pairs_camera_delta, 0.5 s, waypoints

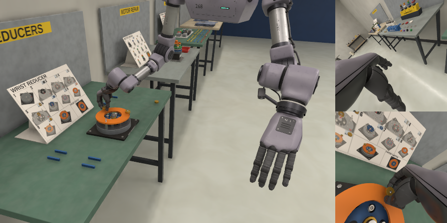R -342 -22 1324, -2 90 44, -78 -29 55, 21, tips 16 29 125, 22 65 125, 5 65 125, -12 43 56, -28 40 51. L 241 136 604, -2 89 46, 57 -36 74, 96, tips 15 12 123, 26 -105 124, 5 -106 125, -16 -106 122, -40 -102 103. Base. Camera 692, 3 -89 -46

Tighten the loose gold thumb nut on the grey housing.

R: position x=-1 y=-1 z=+0 rotation rx=-0.6 ry=+54.6 rz=+28.0 grip=-15 thumb thumb_x=+1 thumb_y=+8 thumb_z=-2 index index_x=+0 index_y=-4 index_z=-1 middle middle_x=+0 middle_y=-4 middle_z=-1 ring ring_x=+0 ring_y=+0 ring_z=+0 little little_x=+0 little_y=+0 little_z=+0 | L: position x=+0 y=+0 z=+0 rotation rx=+0.1 ry=+0.0 rz=+0.0 | base forward=+0 left=+0 turn_left=+0.0
